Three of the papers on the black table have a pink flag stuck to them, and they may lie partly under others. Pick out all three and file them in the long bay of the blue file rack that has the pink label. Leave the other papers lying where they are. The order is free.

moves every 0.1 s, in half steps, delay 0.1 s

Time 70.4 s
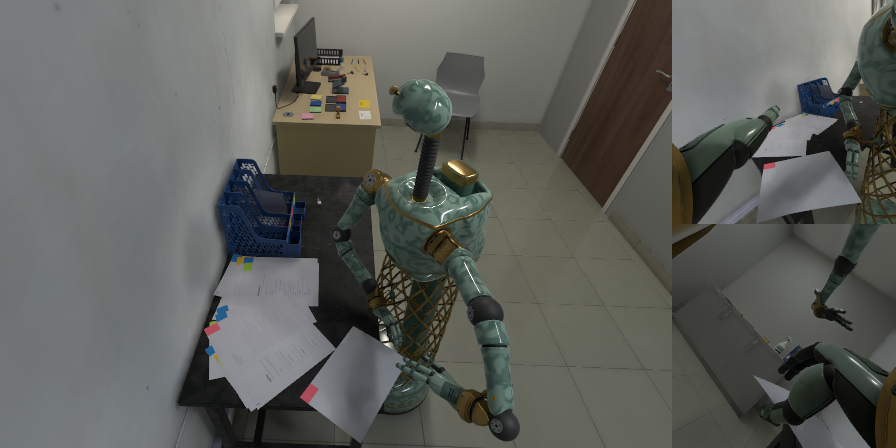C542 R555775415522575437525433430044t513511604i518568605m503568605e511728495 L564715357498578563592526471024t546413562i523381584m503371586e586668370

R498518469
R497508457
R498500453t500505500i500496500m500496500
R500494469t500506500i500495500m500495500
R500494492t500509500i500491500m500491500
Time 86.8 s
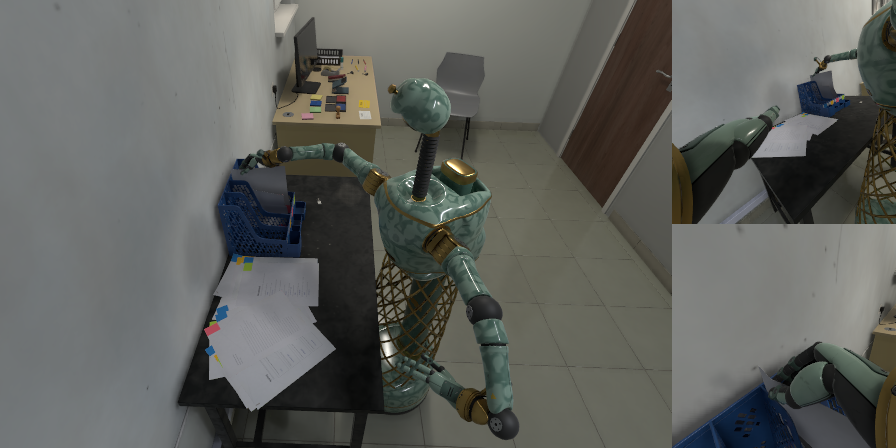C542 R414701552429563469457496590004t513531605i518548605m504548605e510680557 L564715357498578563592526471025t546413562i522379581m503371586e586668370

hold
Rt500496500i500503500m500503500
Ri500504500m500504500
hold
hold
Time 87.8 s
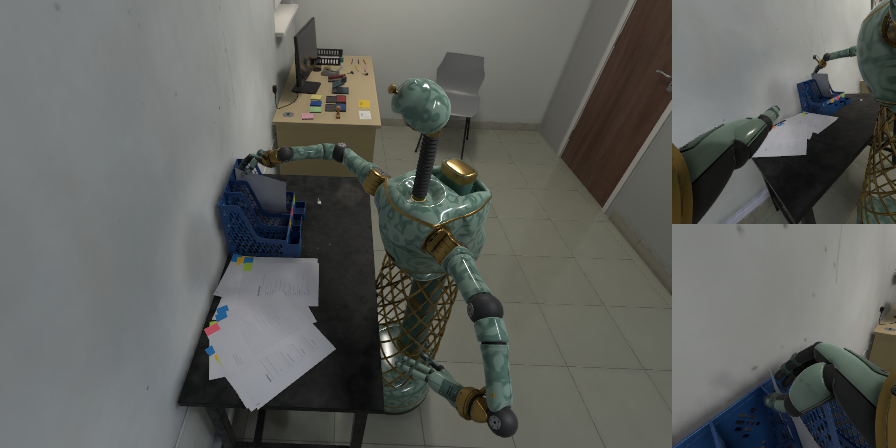C542 R414700552429563469457496590021t512523605i518556605m503556605e510681557 L563717359497581559592525470025t546413562i522379581m503371586e586663371

R521466509500496500500t500494500i500505500m500506500 L492534533473502501500e477452516
R528454511500494500500t500497500i500502500m500503500 L491538536469502502500e468454519
R530452511500492500500t500494500i500506500m500506500 L489542538468500502500e479456522
R532454504500492500500t500497500i500503500m500502500 L488542539466500503500e493462520
R541466477501488498500t500492500i500508500m500508500 L488542539466502503500e494468518
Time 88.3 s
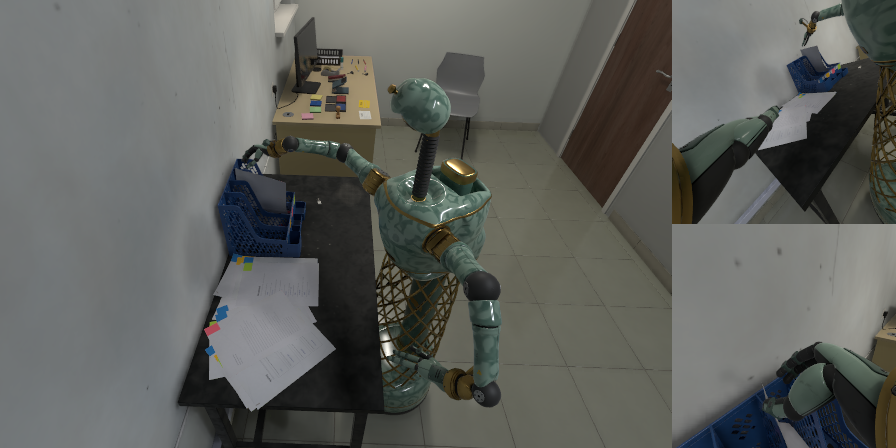C542 R420690554431563465452496588035t512516605i518563605m503563605e515683560 L560728367496594534591517463025t546413562i522379581m503371586e582651377

R552480447504482493500t500497500i500502500m500502500 L487544537467502501500e489478513
R559490426504478491500t500490500i500510500m500510500 L488546534467502501500e498486509
R561494418504476491500t500497500i500502500m500502500 L488544532468502502500e518496504
R562496415506474490500t501490500i500510500m500510500 L482544527468500502500e532506496
R562498415506474490500t501496500i500503500m500504500 L477542523469502502500e537518490
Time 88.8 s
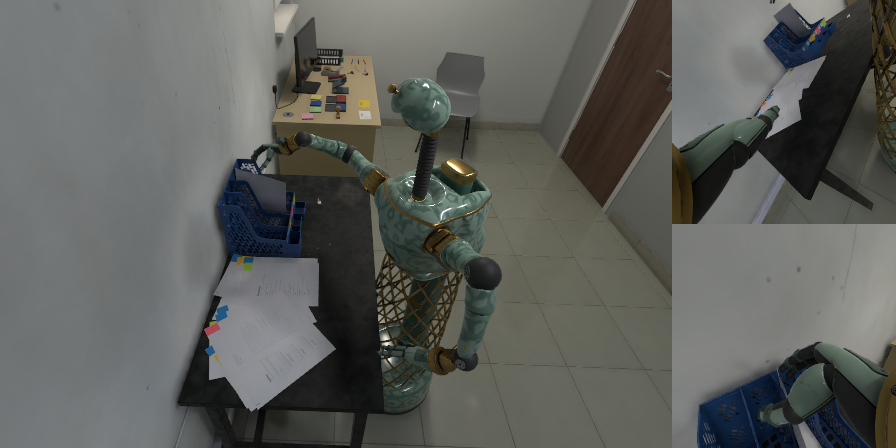C542 R434686539441568457438497579051t512508605i518571606m503571606e518685561 L556739376495600505591506458025t546413562i522379581m503371586e583647379

R554504422506474490500t500489500i500511500m500511500 L470538520471502501500e537532484
R545512430506474492500t500495500i500504500m500504500 L463532518476502502500e549546481
R531518446507478494500t500491499i500509499m500509499 L462522520484504500500e494528485
R519520462507480496500t500494499 L463516522490504501500e430504492
R511520470507480496500i500505500m500505500 L461516519489502499500e413500498
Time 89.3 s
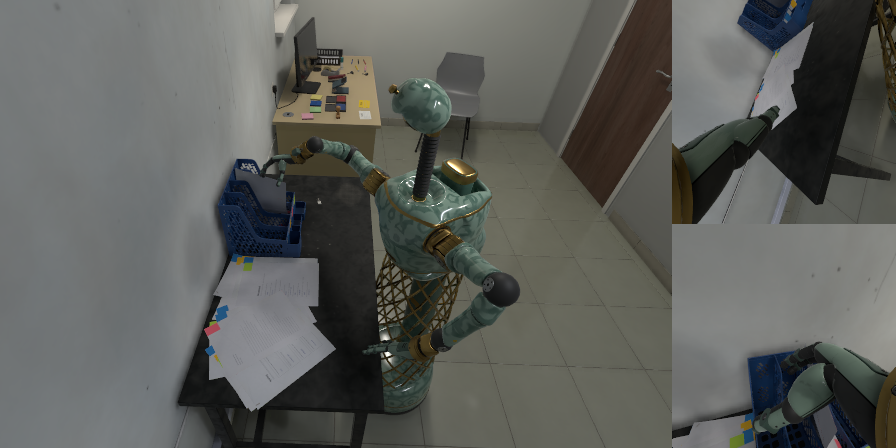C542 R448688519458576450421496561073t513496605i518582605m503582605e518685561 L546749381494598481590497456025t546413562i522379581m503371586e585655375

R511526472510480497500i500503500m500503500 L453514525490500501500
R510538468514474498500t500499500 L436512540492502500500
R509546464516470498500t500499500 L424512556494502500500
R507548463516468500500m500501500 L423510570496502499500
R507548463516466500500t500499500i500501500m500501500 L428508579496504499500
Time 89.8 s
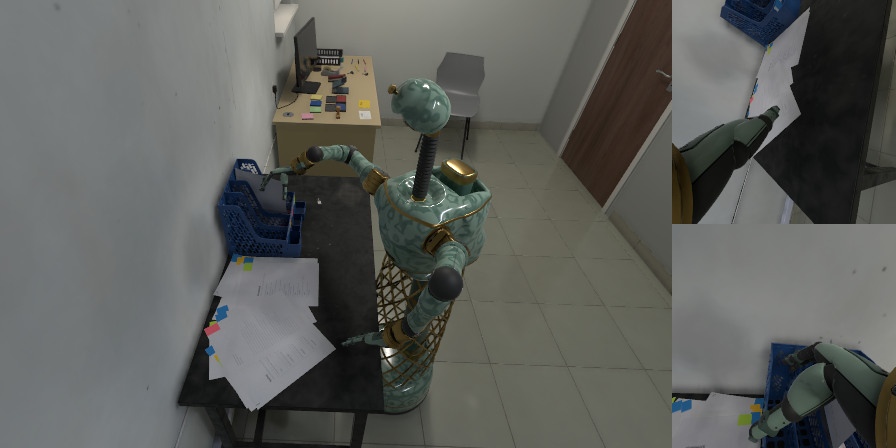C542 R450697510470582451410493543081t512492604i518587605m503586605e518685561 L531752390495596473589492455025t546413562i522379581m503371586e560655380

R511546462516466498500 L435508583
R512546461516468500500t500499500m500501500 L442506584500502500500
R514546459516468500500m500501500 L445506581500502500500
R518546458516468500500t500499500i500501500m500502500 L446506577498504501500
R518548458516468500500 L446508570498504501500
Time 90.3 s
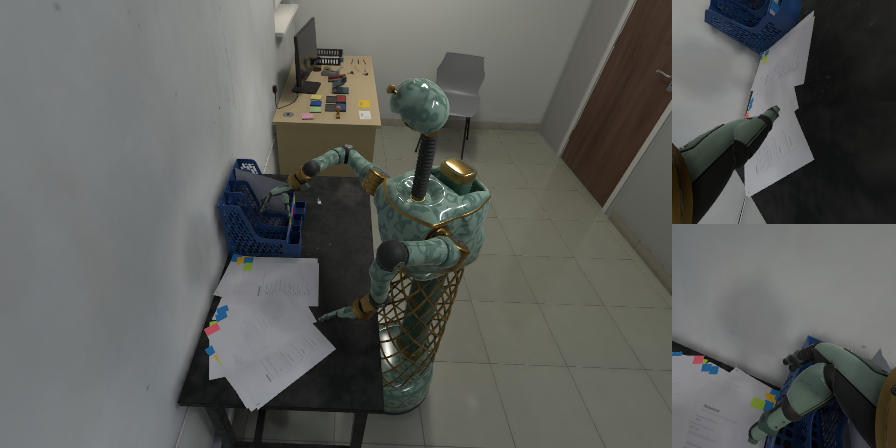C542 R452713499487591460401489507081t512491604i518587605m503588605e514683560 L511755416497595470587488452025t546413562i522379581m503371586e534657408

R518550460518468497500i500502499 L444510562500502500500e475514562
R515554465518472497500t500499500 L443512557500502500500e481522544
R511562472516476500500 L443516550500502500500e483528536
R506572482516480500500 L445520544500502500500e484536533
R502580491516486498500 L448524537e485542531
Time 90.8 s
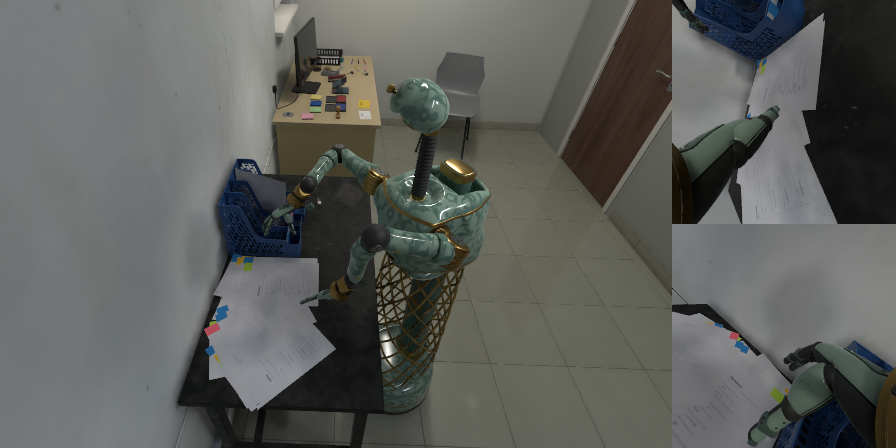C542 R456729490497596473403491479081t512490603i518589604m503589605e506681555 L495759432497595469586486451025t546413562i522379581m503371586e529663422

R496590501516494498500 L451528534500502500500e487548522
R491598506516496500500 L456530530e489556505
R490600509515498500500 L459532525e493560496
R492594508512498499500 L464532520e493564498
R495582505508498500500e479514477 L470528518e498560501
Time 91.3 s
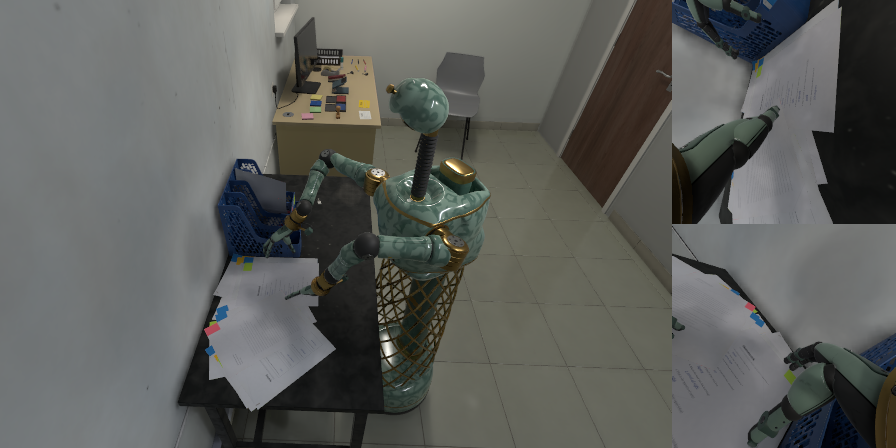C542 R454753491500599487404496473081t512489603i518589604m503589605e498683547 L482766441498595469585485450025t546413562i522379581m503371586e527675424

R501566502504500501500e479530468 L479522514e502550506
R502546499 L488514507e503536503
R504524499 L497508503
R504508501
hold
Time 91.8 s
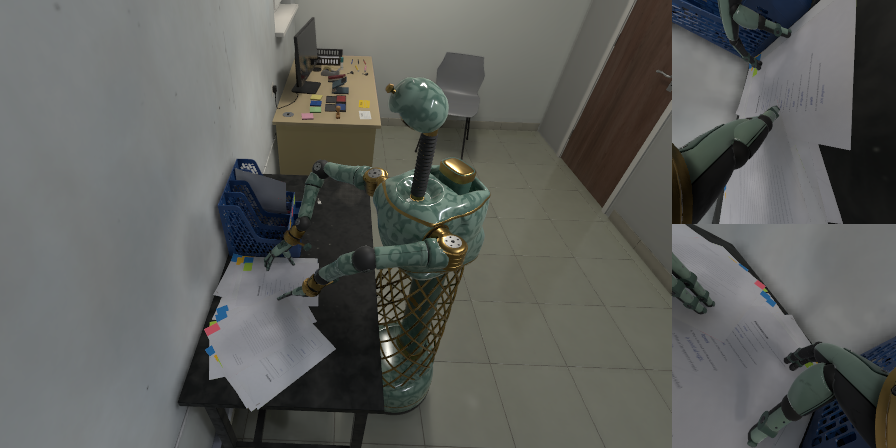C542 R453770492500600491404498472081t512489603i518589604m503589605e493689540 L476772444498595469585485450025t546413562i522379581m503371586e527686424

R502498499
hold
hold
hold
R503498497 L510498499
R503496497
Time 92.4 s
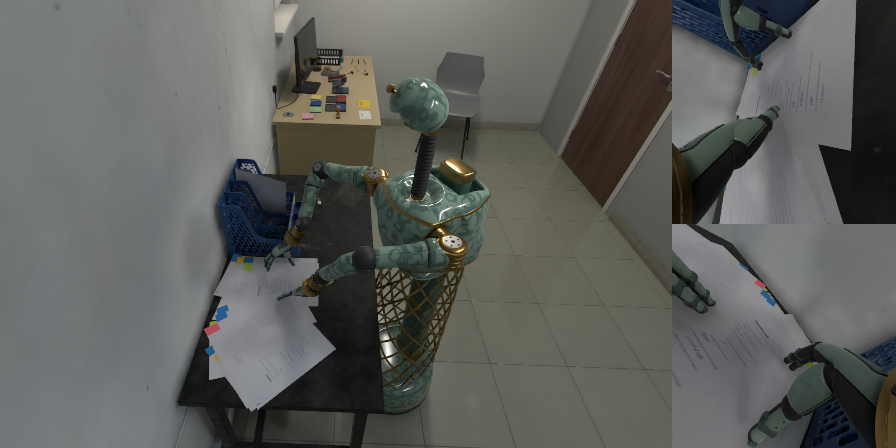C542 R453770492500600491404498472081t512489603i518589604m503589605e493689540 L476772444498595469585486450025t546413562i522379581m503371586e527686424

hold
hold
hold
R502502499 L506500498
R504506499 Le500512494
R504510499 L506502498501500502500
